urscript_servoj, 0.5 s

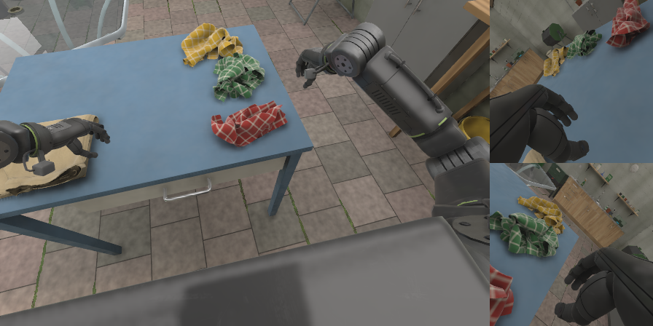R joints 36 52 -29 111 40 -72 32, 571 -276 932, 17 1 -98, 98 8 17, 26, tips 12 20 104, 18 59 105, 3 59 105, -11 59 102, -23 61 91. L joints 45 78 -57 117 77 -39 2, 484 275 892, 11 -8 -99, -81 58 -14, 30, tips 13 -18 104, 17 -61 106, 3 -60 105, -10 -61 102, -24 -62 92. Torso joints 678. Base. Head -12 60. Camera 119 -16 1331, 49 -10 -87, -21 -98 0
servoj([0.6369, 0.9059, -0.5096, 1.9425, 0.7037, -1.2528, 0.5624]) # right
rq_move(171) # right
set_thumb([0.012, 0.020, 0.104]) # right
set_index([0.018, 0.059, 0.105]) # right
set_middle([0.003, 0.059, 0.105]) # right
set_ring([-0.011, 0.059, 0.102]) # right
set_little([-0.023, 0.061, 0.091]) # right
servoj([0.7929, 1.3697, -0.9927, 2.0400, 1.3368, -0.6809, 0.0278]) # left
rq_move(161) # left
set_thumb([0.013, -0.018, 0.104]) # left
set_index([0.017, -0.061, 0.106]) # left
set_middle([0.003, -0.060, 0.105]) # left
set_ring([-0.010, -0.061, 0.102]) # left
set_little([-0.024, -0.062, 0.092]) # left
set_torso([0.678])
set_base([0.000, 0.000, 0.0000])
set_head([-0.2086, 1.0488])

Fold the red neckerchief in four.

servoj([0.6403, 0.9023, -0.5125, 1.9455, 0.6990, -1.2590, 0.5653]) # right
rq_move(172) # right
set_middle([0.003, 0.058, 0.105]) # right
servoj([0.7909, 1.3720, -0.9932, 2.0359, 1.3446, -0.6755, 0.0192]) # left
set_index([0.017, -0.061, 0.105]) # left
set_little([-0.024, -0.063, 0.092]) # left
set_base([0.011, -0.091, -0.0038])
set_head([-0.2114, 1.0469])
